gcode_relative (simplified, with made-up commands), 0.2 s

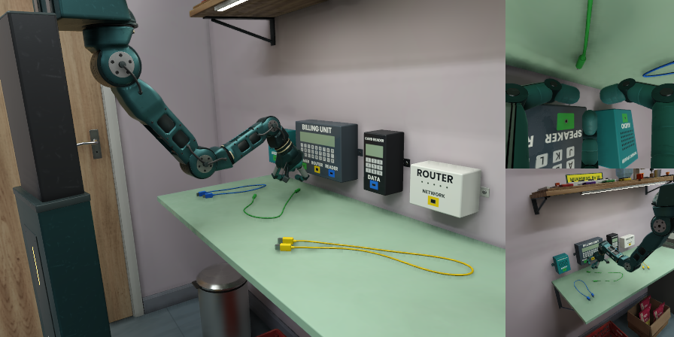R 669 -31 72, 54 42 -73, -19 90 38, 27, tips 0 -22 137, 19 11 136, -19 11 137. Base. Camera -340 -998 420, 63 74 -22, 75 -66 -6

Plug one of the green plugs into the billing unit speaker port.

G91 G1 X8.3 Y-2.0 Z-7.9 A-2.7 B1.4 C2.4 S26.7
